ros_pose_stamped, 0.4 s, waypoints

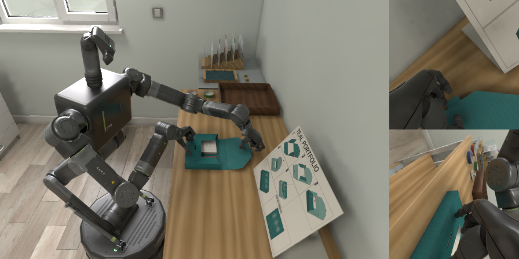R 384 171 47, 56 20 -81, -34 94 0, 64, tips 17 -9 122, 16 97 126, 6 44 75, -10 40 66, -21 39 60. L 659 272 21, -14 -5 -99, -92 -35 15, 27, tips 16 -18 106, 16 -76 107, 6 -43 74, -10 -40 66, -21 -39 60. Base. Camera 771 -752 907, -30 74 -61, 93 38 1
right_pose: {position: {x: 0.3841, y: 0.1709, z: 0.0474}, orientation: {x: -0.163, y: 0.936, z: 0.054, w: 0.306}}
right_gripper: {position: 0.0639}
right_thumb: {thumb_x: 0.0173, thumb_y: -0.0088, thumb_z: 0.1224}
right_index: {index_x: 0.0156, index_y: 0.0966, index_z: 0.1259}
right_middle: {middle_x: 0.0063, middle_y: 0.0435, middle_z: 0.0745}
right_ring: {ring_x: -0.0096, ring_y: 0.0405, ring_z: 0.0664}
right_little: {little_x: -0.0212, little_y: 0.0391, little_z: 0.0597}
left_pose: {position: {x: 0.6586, y: 0.2715, z: 0.0215}, orientation: {x: 0.821, y: -0.565, z: -0.044, w: 0.062}}
left_gripper: {position: 0.0269}
left_thumb: {thumb_x: 0.0162, thumb_y: -0.0178, thumb_z: 0.1062}
left_index: {index_x: 0.0161, index_y: -0.0760, index_z: 0.1074}
left_middle: {middle_x: 0.0061, middle_y: -0.0435, middle_z: 0.0739}
left_ring: {ring_x: -0.0098, ring_y: -0.0403, ring_z: 0.0663}
left_little: {little_x: -0.0212, little_y: -0.0392, little_z: 0.0599}
base: {forward: 0.0000, left: 0.0000, turn_left: 0.000}

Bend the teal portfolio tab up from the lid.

right_pose: {position: {x: 0.3839, y: 0.1706, z: 0.0451}, orientation: {x: -0.164, y: 0.937, z: 0.054, w: 0.305}}
right_gripper: {position: 0.0634}
right_thumb: {thumb_x: 0.0180, thumb_y: -0.0079, thumb_z: 0.1227}
right_index: {index_x: 0.0165, index_y: 0.0974, index_z: 0.1259}
right_middle: {middle_x: 0.0063, middle_y: 0.0435, middle_z: 0.0746}
right_ring: {ring_x: -0.0096, ring_y: 0.0405, ring_z: 0.0665}
right_little: {little_x: -0.0206, little_y: 0.0390, little_z: 0.0601}
left_pose: {position: {x: 0.6548, y: 0.2703, z: 0.0064}, orientation: {x: 0.820, y: -0.565, z: -0.051, w: 0.076}}
left_thumb: {thumb_x: 0.0162, thumb_y: -0.0177, thumb_z: 0.1064}
left_index: {index_x: 0.0157, index_y: -0.0753, index_z: 0.1074}
left_middle: {middle_x: 0.0064, middle_y: -0.0435, middle_z: 0.0740}
left_ring: {ring_x: -0.0099, ring_y: -0.0403, ring_z: 0.0664}
left_little: {little_x: -0.0205, little_y: -0.0393, little_z: 0.0593}
